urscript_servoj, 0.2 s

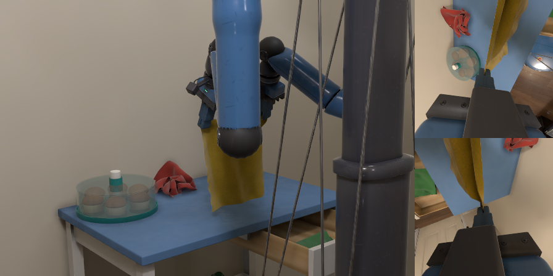R joints -31 -7 134 -28 -109 -79, 407 -131 1101, 43 -25 -87, 90 17 40, 2. L joints -29 -10 138 -13 -105 -64, 393 96 1103, 44 0 -90, -90 -5 -44, 2. Torso joints 835. Base. Camera -984 1012 1401, 81 -55 -20, -56 -83 -3
servoj([-0.5459, -0.1175, 2.3318, -0.4835, -1.9076, -1.3754]) # right
rq_move(248) # right
servoj([-0.5124, -0.1700, 2.4131, -0.2287, -1.8353, -1.1125]) # left
rq_move(250) # left
set_torso([0.835])
set_base([0.000, 0.000, 0.0000])

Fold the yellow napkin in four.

rq_move(240) # right
rq_move(247) # left
